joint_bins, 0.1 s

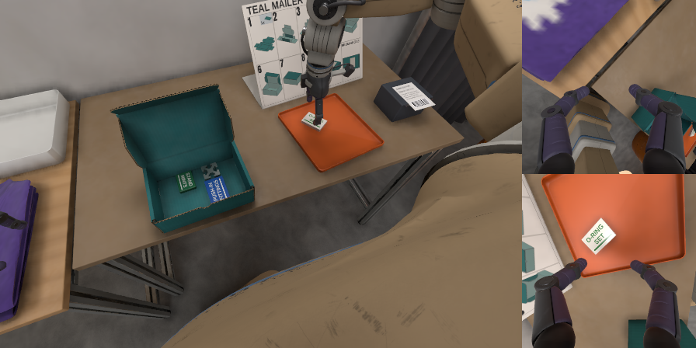R joints 98 50 -114 84 -74 -4 -30, 431 -462 103, 8 -17 -98, -88 44 -15, 66, tips 0 -42 146, 0 41 147. L joints 109 49 -122 116 -48 -11 -82, 441 269 148, 37 -19 -91, 52 -77 37, 60, tips 0 39 146, 0 -38 146. Torso joints 534. Base. Head -34 57. Camera 77 -40 590, 44 -30 -84, -56 -83 0

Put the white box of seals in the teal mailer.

131 123 116 107 133 148 144 143 128 128 128 128 128 128 128 128 128 128 128 128 128 121 128 128 128 128 128 128 128 128 128 128 128 128
